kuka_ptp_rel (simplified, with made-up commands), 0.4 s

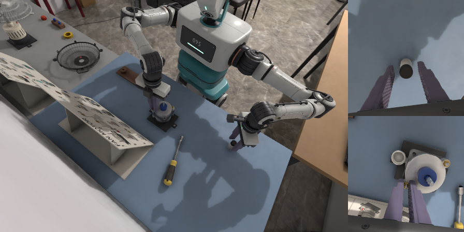R joints 107 -1 -91 68 -74 95 54, 471 59 1056, 0 1 -100, -26 96 1, 10. L joints 100 93 -87 124 97 -101 -15, 312 416 998, 0 0 -100, -72 -69 0, 47. Torso joints 369. Base. Camera 757 398 1715, -41 -32 -85, -70 71 8

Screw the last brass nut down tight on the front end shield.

R: PTP_REL {A1 -0.08, A2 -0.21, A3 0.17, A4 -0.11, A5 0.08, A6 -0.09, A7 -0.42}
R: GRIP(25.1)
L: PTP_REL {A1 -0.07, A2 -0.32, A3 -0.04, A4 -0.19, A5 -0.06, A6 -0.35, A7 0.12}
L: GRIP(7.4)
